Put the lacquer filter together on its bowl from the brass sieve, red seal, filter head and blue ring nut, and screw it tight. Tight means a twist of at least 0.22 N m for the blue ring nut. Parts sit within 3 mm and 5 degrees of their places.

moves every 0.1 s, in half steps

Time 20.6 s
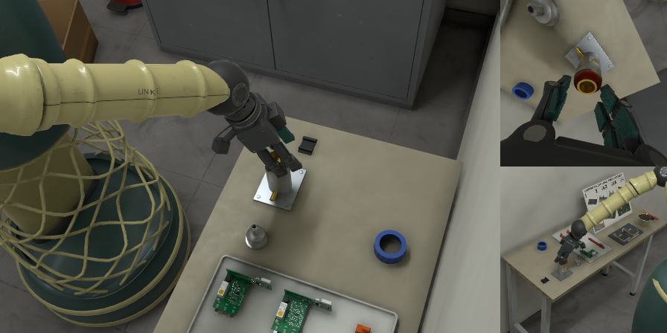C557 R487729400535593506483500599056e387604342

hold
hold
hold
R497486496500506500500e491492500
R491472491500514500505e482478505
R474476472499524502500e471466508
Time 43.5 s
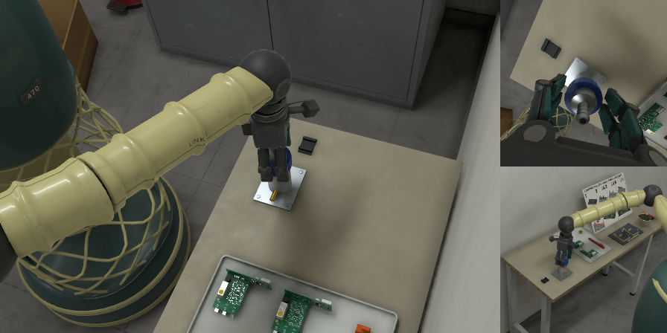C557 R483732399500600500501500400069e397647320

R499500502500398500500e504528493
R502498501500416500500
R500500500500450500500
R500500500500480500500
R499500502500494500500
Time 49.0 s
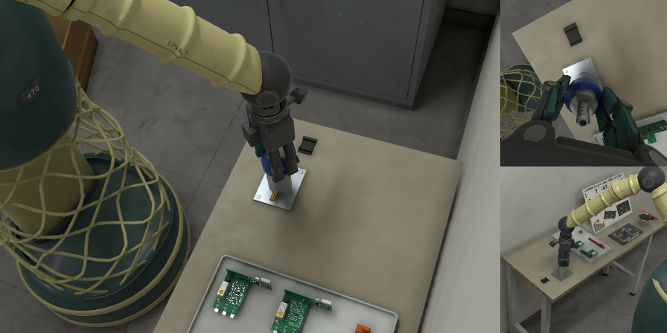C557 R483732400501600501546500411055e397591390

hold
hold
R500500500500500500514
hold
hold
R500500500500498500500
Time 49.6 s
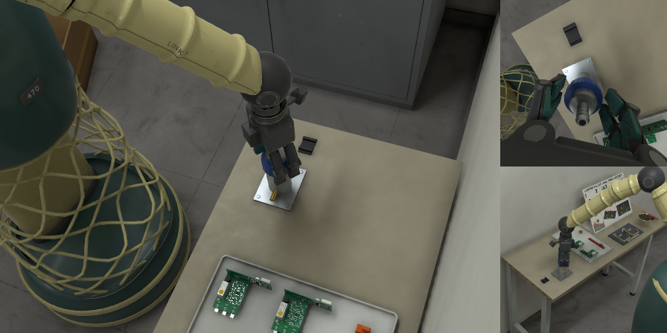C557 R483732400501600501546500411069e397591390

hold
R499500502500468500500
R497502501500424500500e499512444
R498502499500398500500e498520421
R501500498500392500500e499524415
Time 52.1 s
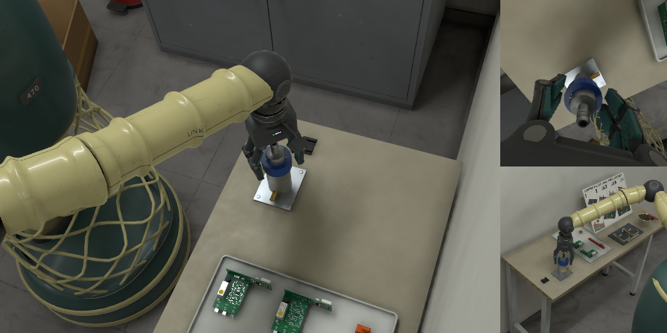C557 R483732400500600500411500455069e397638325

R500500500500398500500
R500500500500398500500e501534485
R501498503500396500500
R500502500500396500500e502530487
R500500500500398500500
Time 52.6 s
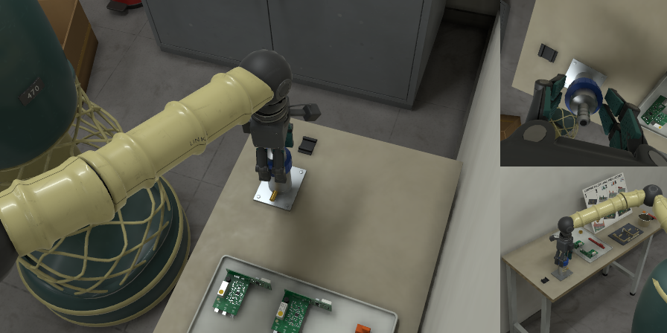C557 R483733399500600500489500401069e397647321

R500500500500398500500e501528489
R499500502500400500500
R499502502500430500500e501520494
R500500500500464500500
R500498500500486500500
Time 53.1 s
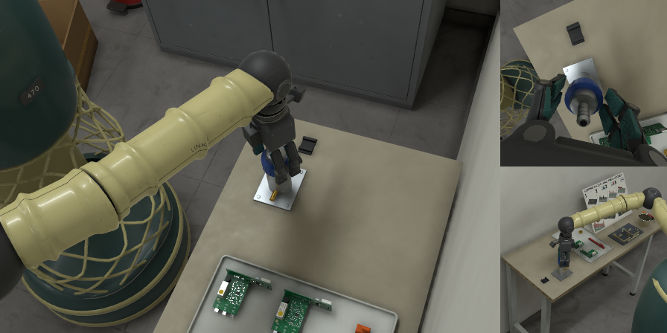C557 R483733399500600500551500414069e397652319

hold
R499500502500500500500
R500500500500500500475
R500500500
hold
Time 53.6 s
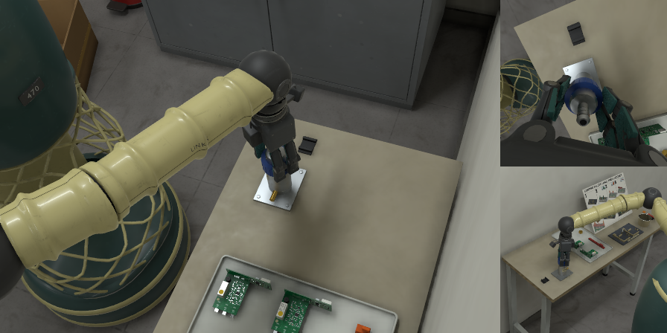C557 R483732399500600500552500415055e397652319

hold
R499500502500504500500
R499500502500538500500e501494503
R499500502500578500500
R499500502500598500500e500478509
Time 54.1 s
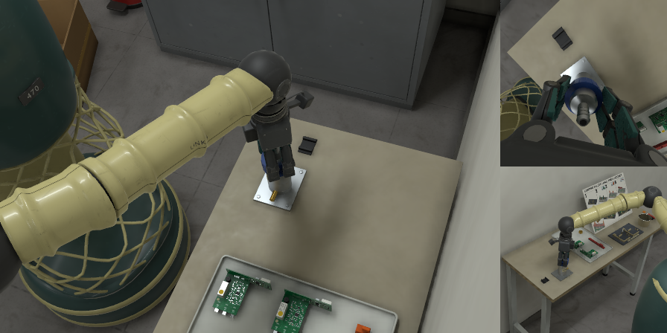C557 R483732399500600500515500401055e397650320

R500500500500600500500
R500500500500600500500e501476512
R500500500500600500500
R500500500500600500500e499476511
R500500500500600500500
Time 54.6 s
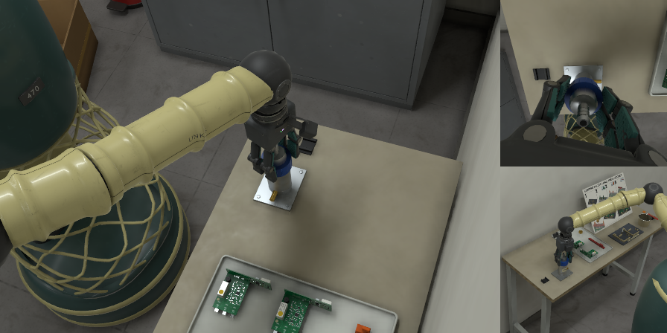C557 R483732400500600500427500431055e397643322

R500500500500600500500e500472513
R500502500500604500500
R500502500500604500500e498468517
R500502500500604500500
R500502500500606500500e499466520
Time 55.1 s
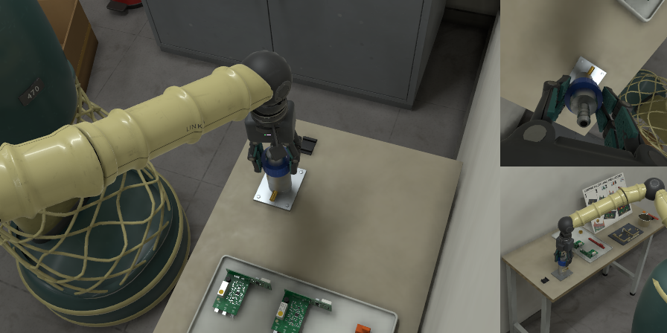C557 R483732400500600500403500524055e396634327

R498502499500606500500
R498502499500604500500e498462526
R498502499499604502500
R498502499499604502500e501460534
R497502501499604502500e501460534
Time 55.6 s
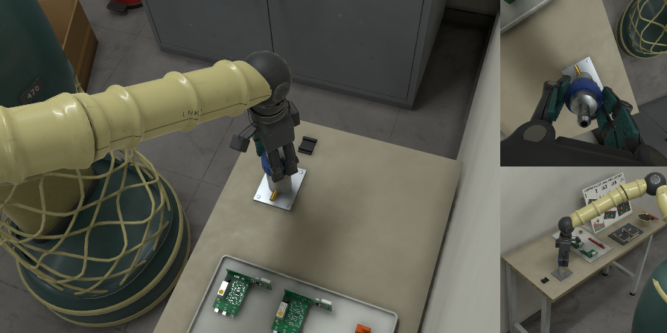C557 R483732400501600500468500595055e396623335

R497502501499606502500e501458538
R497502501499606502500
R497502501499606502500e501458547
R497502501499604502500
R497502501499604502500e500458554
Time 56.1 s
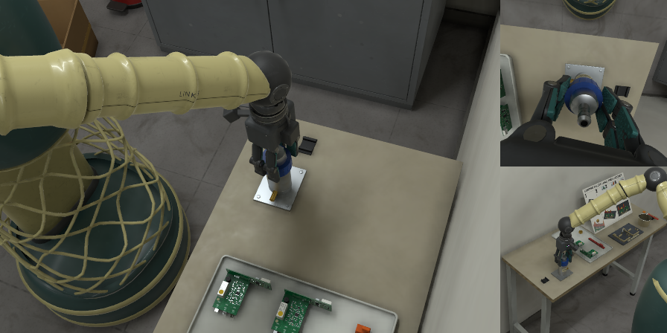C557 R483732400501600500564500577055e396611347

R497502501499604502500
R497502501499604502500
R497502501499606502500e501458570
R497502501499606502500
R497504501499604502500e502466577
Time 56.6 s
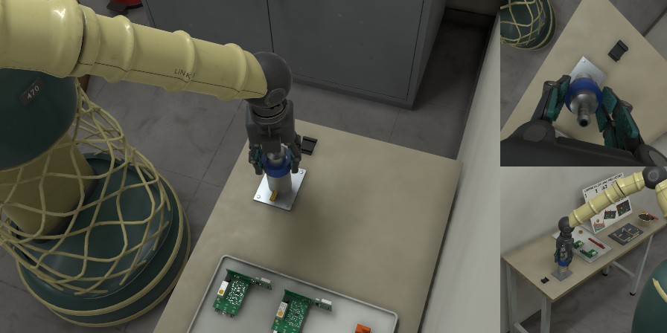C557 R483732400501600501599499487055e396599365

R497504501497598501500
R498504499497584501500e503478566
R498504499499570502500
R498504499499560502500
R498504499499550502500
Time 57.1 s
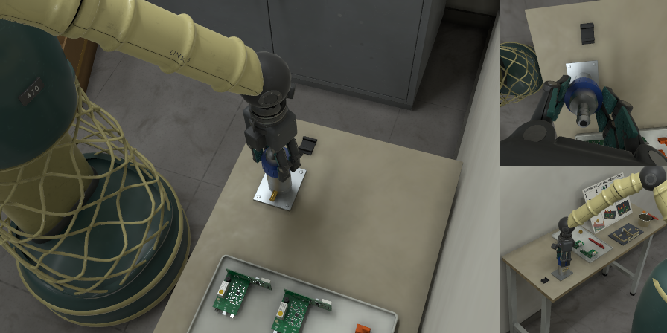C557 R483732400501600501567500426055e396593381

R498504499499542502500e502496532
R498504499499534502500
R498504499499526502500
R498502499499518502500
hold
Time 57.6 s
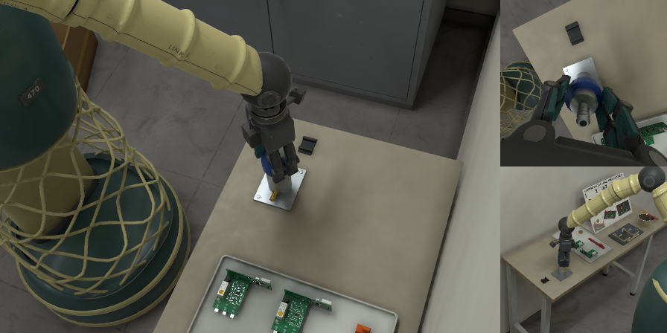C557 R483733400500600500548500413055e397592387

hold
R500502500500502500517
hold
hold
hold
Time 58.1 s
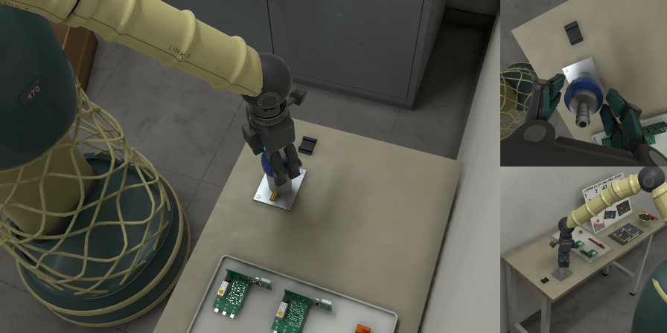C557 R483733399500600500548500412072e397592387

R500496500
R500482500500494500500
R500462500498486499504
R500440500499482493500e466468488
R499424502498480486507e450456484
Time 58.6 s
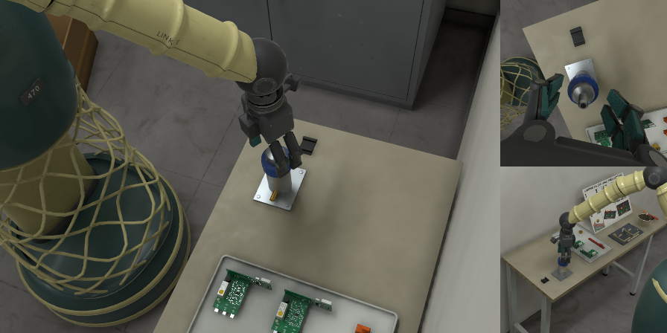C557 R483723399504600500557497418078e392588386

R497416501496480480500e436448493
R493420501496482476503e429446499
R480432504496484476500e426446501
R466446501497486479500e428452502
R462464501497488483500e437462502
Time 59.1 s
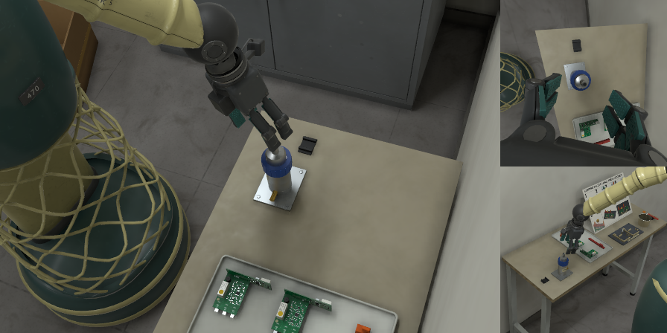C557 R478704400525597498567481428082e373574386

R463478502497492488500e450470502
R474488503498494490500e465480503
R484492501500496496505e479488501
R491496500501498498500e489496499
Re496498498
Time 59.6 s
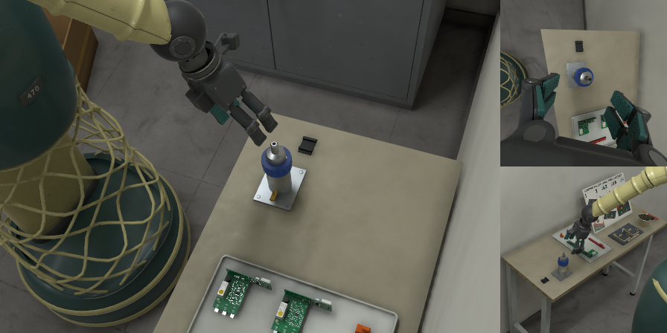C557 R472701400532595498568476431087e364568387

R500500500500500500497
hold
hold
hold
hold
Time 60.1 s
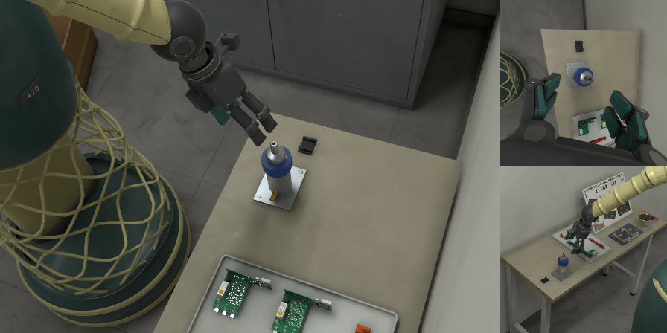C557 R473701400532595498568476431084e364568387

hold
hold
hold
hold
hold
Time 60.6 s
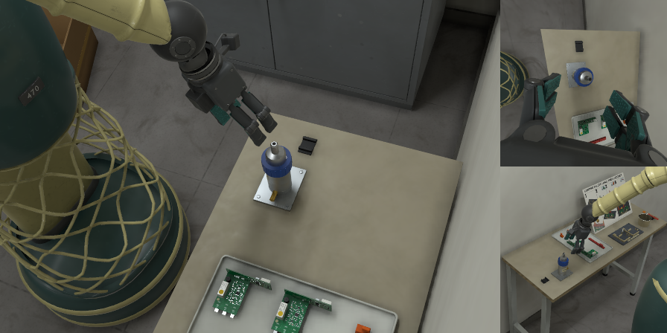C557 R473701400532595498568476431084e364568387

done
